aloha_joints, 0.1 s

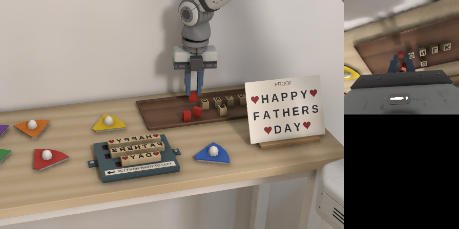R joints -19 48 85 0 46 43, 645 202 57, 1 0 -100, -39 -92 0, 19. Torso joints 497. Base. Camera -492 886 743, 76 -41 -50, -47 -88 1
[-0.335, 0.839, 1.486, -0.008, 0.812, 0.742, 0.17, 0.497, 0.000, 0.000, 0.000]

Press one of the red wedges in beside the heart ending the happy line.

[-0.351, 0.800, 1.479, -0.008, 0.858, 0.802, 0.00, 0.497, 0.000, 0.000, 0.000]
